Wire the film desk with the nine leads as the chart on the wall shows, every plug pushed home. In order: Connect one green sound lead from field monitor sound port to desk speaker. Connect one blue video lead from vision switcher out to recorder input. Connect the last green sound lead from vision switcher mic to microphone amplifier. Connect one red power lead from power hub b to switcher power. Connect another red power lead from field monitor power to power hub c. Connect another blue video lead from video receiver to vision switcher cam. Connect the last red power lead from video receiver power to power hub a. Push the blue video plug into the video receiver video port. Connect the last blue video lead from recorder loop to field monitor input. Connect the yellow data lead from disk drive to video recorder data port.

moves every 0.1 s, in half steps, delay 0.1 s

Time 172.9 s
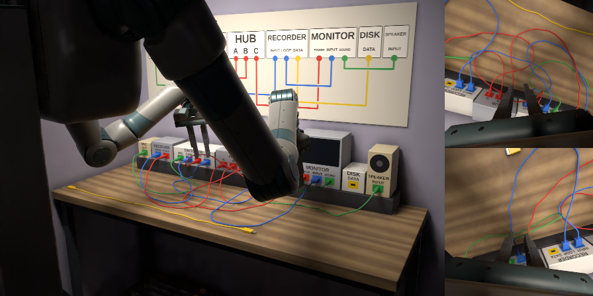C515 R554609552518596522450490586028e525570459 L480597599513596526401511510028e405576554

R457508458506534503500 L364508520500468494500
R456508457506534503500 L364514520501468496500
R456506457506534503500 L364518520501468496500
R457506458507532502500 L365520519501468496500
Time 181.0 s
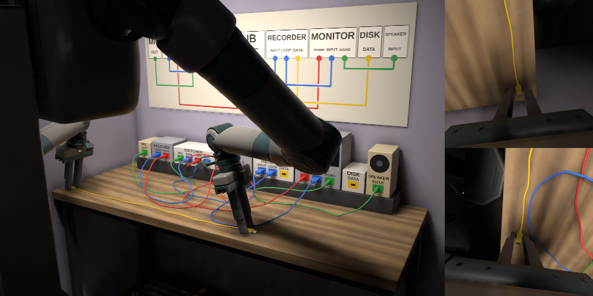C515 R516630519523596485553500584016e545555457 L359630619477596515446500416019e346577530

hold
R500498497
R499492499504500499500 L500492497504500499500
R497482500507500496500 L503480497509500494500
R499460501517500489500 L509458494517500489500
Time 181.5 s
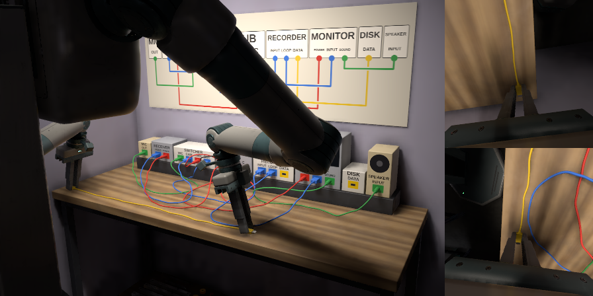C515 R516630519524596486553500584016e546555457 L359630619477596515446500416016e346577530

R499438504526498483500 L517438492526502483500
R510430507529492484500 L544428485527508482500
R525432512524484488500e537468487 L574430479524516485500
R541440513517478492500e547458485 L604440475517524489500e512510478
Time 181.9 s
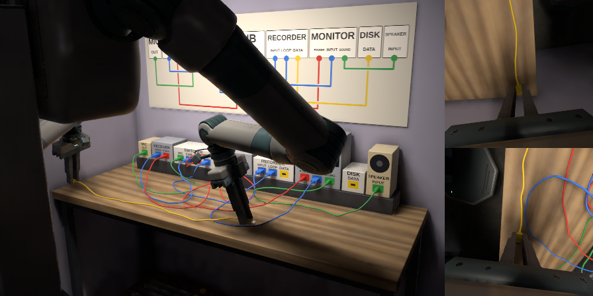C515 R515622520531595498552485584016e548554455 L362622618485595527445515418016e344578522

R549448516511474495500e548452484 L621448472511528492500e517510495
R552456516507472496500e548452478 L628454471507530493500e525510509
R552460516506470497500e546452475 L626456470504530493500e532510516
R553464515506470497500e546454473 L628458468501530496500e538510525
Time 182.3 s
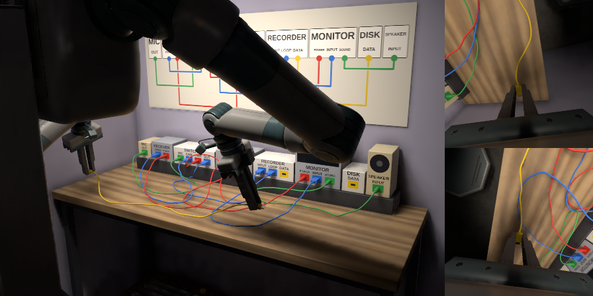C515 R523613522534593511538476589016e556547452 L381613614495593537435525429016e347580519

R553468515504470499500e543454470 L628460468500530497500e543510533
R553476515503470500500e540456472 L629462467499530499500e550510540
R555480517499470501500 L629464467499530499500e556510546
R556486515497470500500 L631468468499530501500
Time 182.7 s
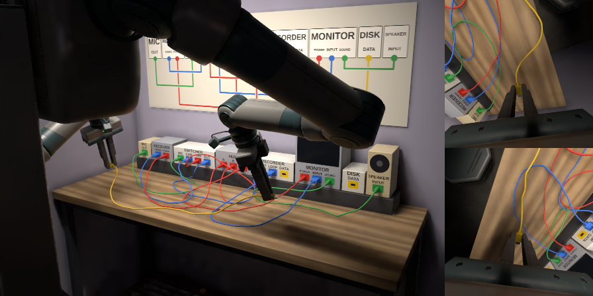C515 R532608526533593519522473594016e563539447 L403606609503593538424526441016e354582524

R555490517496470501500 L631470468497530503500
R555494517494470500500 L631470468497530506500
R555496517493470501500 L629470467497532506500
R555498517493470501500 L631472468496532507500
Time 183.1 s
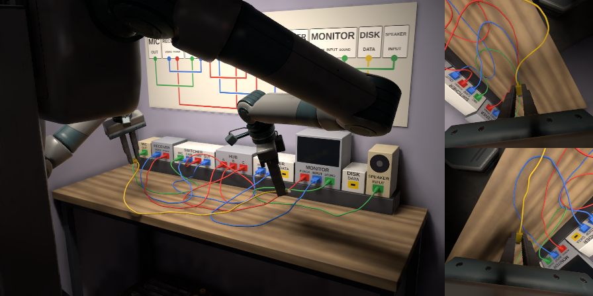C515 R542606529529593522505476597016e568532443 L425601604508593536414524455016e366583532

R555498517494470500500 L631472468497532506500e569476583
R553498515493470498500 L631470468497530506500e546454614
R553496515493470498500 L628472468497530506500e539438627
R552496516493470498500 L626478467496530507500e557442611
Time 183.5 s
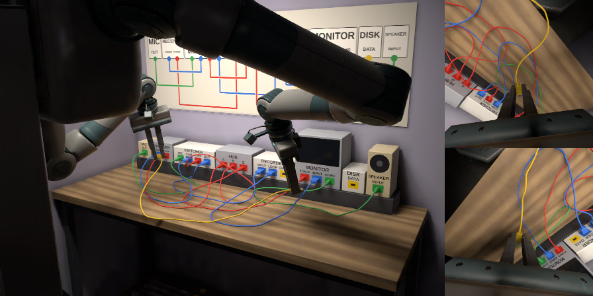C515 R552606532525594522487480597016e571527441 L448596598509594533406519472016e378581545

R553496518493470498500 L626486467496532507500e581454583
R555498517493470498500 L629494467497532506500e598468553
R556498515494468497500 L632500467497532506500e606478529
R556498515494468497500 L632508467497532506500e610482513
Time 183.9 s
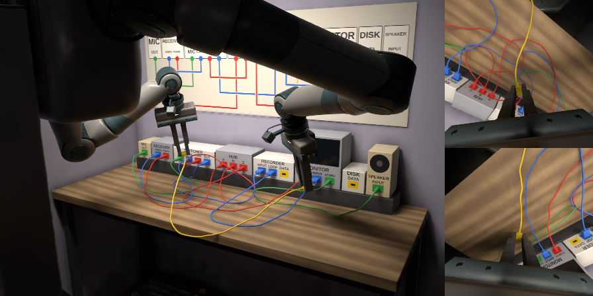C515 R561606535521595522470485594016e573522442 L470594593510595530402514489016e390572561

R553498515493470496500 L631514468500530506500e610482505
R555496517493470496500 L629520467500530506500
R552496516493470496500 L629522467500530506500
R555496517494470494500e501480518 L629522467500532506500
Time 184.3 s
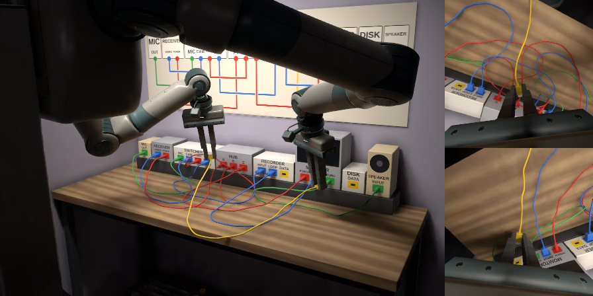C515 R569606537519596522455489588016e575518443 L490596588511596527401510505016e409569562

R553496518494470494500e500482520 L631522468503532506500
R553496518494470494500e498484521 L631522468503532506500
R552496516494470494500e497488523 L631522468503530506500
R552496516494470494500 L628522468501530504500
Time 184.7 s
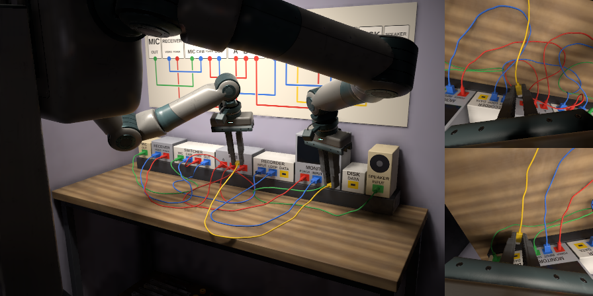C515 R580606541518596521437494578016e575515445 L515601582511596525403505525016e427565561

R552498516494470494500 L626522470501530504500
R549508522497470494500 L613530482503532503500
R545522529499472496500 L593538499503530503500
R533530532499476496500 L563540514503526500500
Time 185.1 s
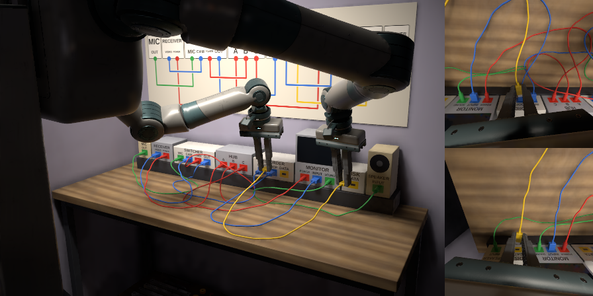C515 R589607544516596521424498565016e574514448 L537605578512596524409500542016e445557556

R524532530500480497500 L538536522501520499500
R511522523 L515526519500514497500
R504510510501494499500 L503514511
hold
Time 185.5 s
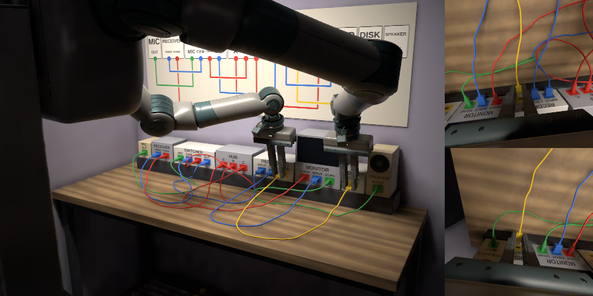C515 R595612549514596523417499555016e571517454 L546612580514596524415499553016e452553555

R499498499
hold
hold
hold
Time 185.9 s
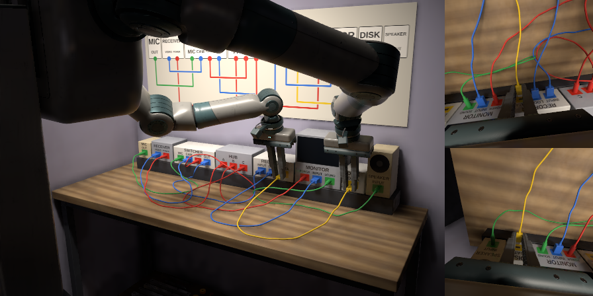C515 R595613549515596524416499554016e571517454 L546612581515596523416500554016e451553555

hold
R494496500 L496496501
R493494501 L493496501
hold
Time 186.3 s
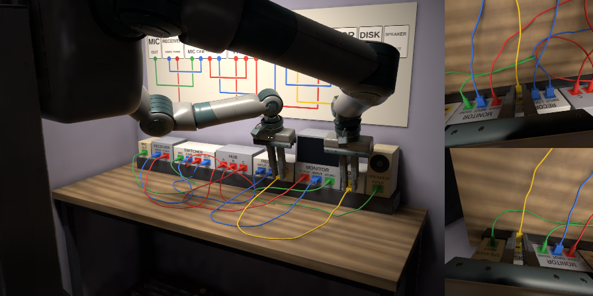C515 R595613550515596523416499554016e571517455 L546612581515596523416500554016e451553555

hold
hold
hold
R501498507499500499500 L503498506499500501500
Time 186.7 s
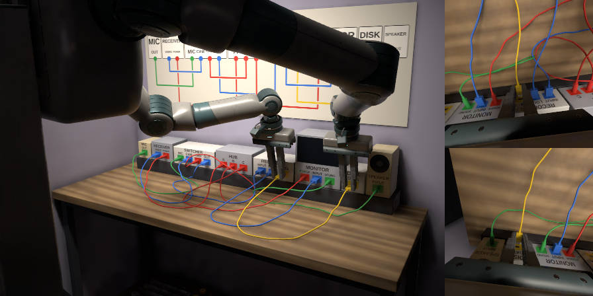C515 R595612550515596523416499554016e571517455 L546612581515596523416500554016e451554555

R505500514 L507500513496500501500
R510500519 L511498517
R511500520 L511500520
R510498521 L512498521
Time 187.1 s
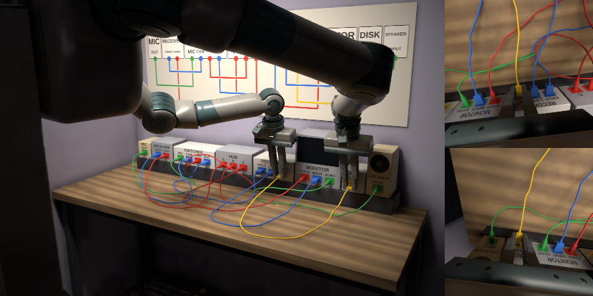C515 R596613552515596523416500554016e569518458 L547613583514597521416500554016e453552556

R511498520 L511498523
R512498524 L514498526
R515498527 L516498529
hold
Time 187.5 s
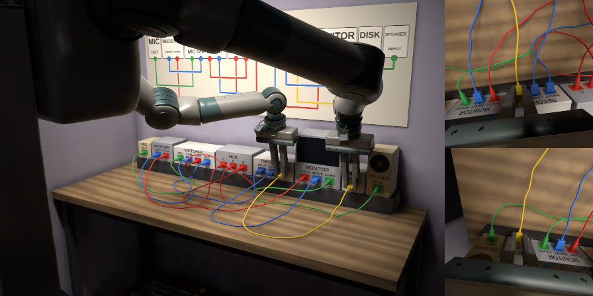C515 R597613554514597522416500554016e567518462 L549612585513597520416500554016e456549555

hold
R504500510 L505500511
R500500503e509494489 L500500506
R499498501 L500500503
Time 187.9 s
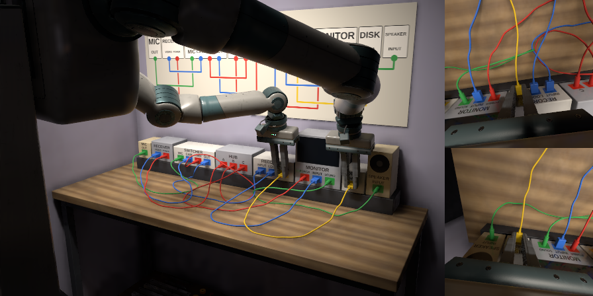C515 R598613554514597521416500555016e565519464 L549612585513597520416500554016e457547555

hold
hold
hold
R499498504501500499510 L498498507501500499510
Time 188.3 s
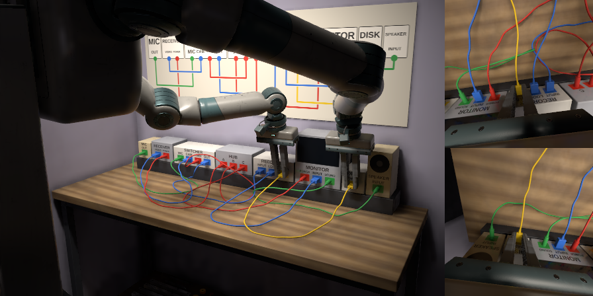C515 R598613554515596522416500554016e567518462 L549613585514597521416500554016e456549556

hold
hold
hold
L496492496
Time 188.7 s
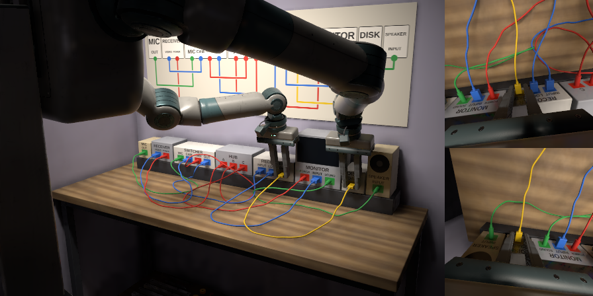C515 R598613555515596522416500554026e567518462 L549613587514597521416500554026e455549556

R496492496 L494480491
R497490497 L489464491
R496484496 L461450494501500499500e467510526
R494478494 L427444496504500499500e434526538
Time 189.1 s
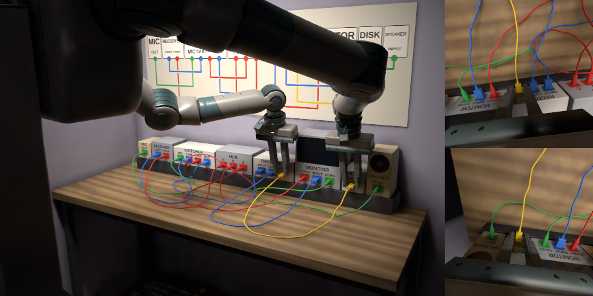C515 R598612555515596523416500554026e568517461 L548609585514597522416500554026e455549556

R492468491 L391450502506500497500
R486462488 L371458508506500497500
R482460478501498499500 L361466517506500497500
R479460470 L361468526506498497500
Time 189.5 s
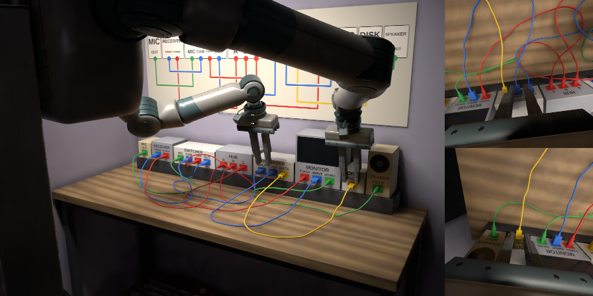C515 R597607553515596523416501554026e570515459 L531601586516595525416500554026e440556563

R475464463504500499500 L364470537506498497500
R474466461506500497500 L368472544506500497500
R472466460507500496500e524480447 L370472556506500497500e378498543
R474462461507500496500 L372472560507500496500e376490542
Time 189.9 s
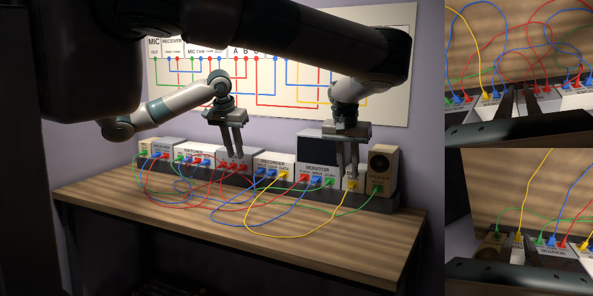C515 R593601547517595525416501554026e574511450 L509596592519594528416500554026e418561570

R475458463509500494500 L373472564507500496500
R477456467510500496500 L373472564507500496500
R478454468511500495500 L374472563507500496500
R481452471511500495500 L374472563509500497500
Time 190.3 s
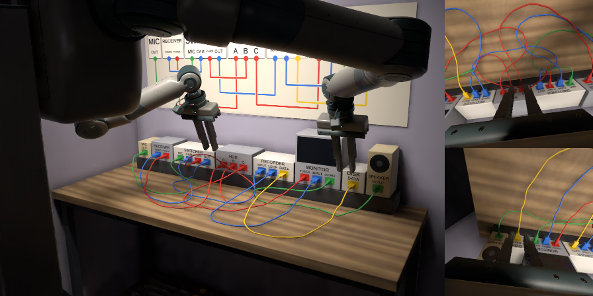C515 R589595542520593530416500554026e578508440 L487591604522592532416501554026e396559576

R483454474510500493500 L376470564509500497500
R486456480510500493500 L376470564507500496500
R490464484509500494500 L379470564507500496500
R492470489507500496500 L384474559507500496500
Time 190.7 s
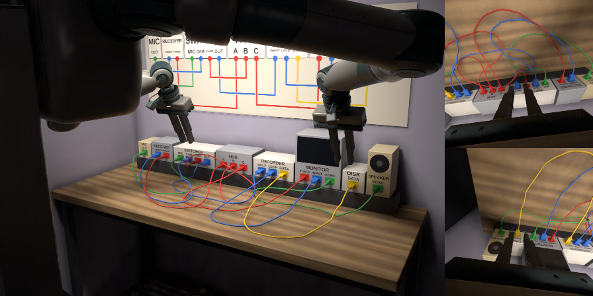C515 R586587538524590536416500554026e580505432 L466587615524590536416500554026e373554580

R493478490506500497500 L407478548
R496484493 L432482533504500499500
L461488518
hold
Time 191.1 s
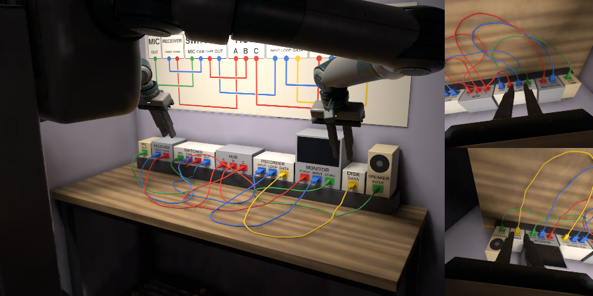C515 R585584536526588539416500554026e581504428 L451583623526588539416500554026e354546580

hold
hold
hold
hold
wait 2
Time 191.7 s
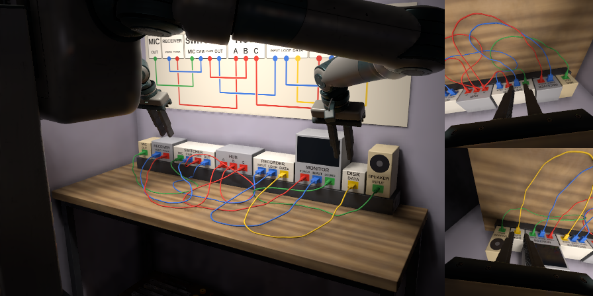C515 R586583536525589539416500554026e581504428 L450583624525588539416500554026e352544580

R501498496 L500498497
hold
hold
R499498496
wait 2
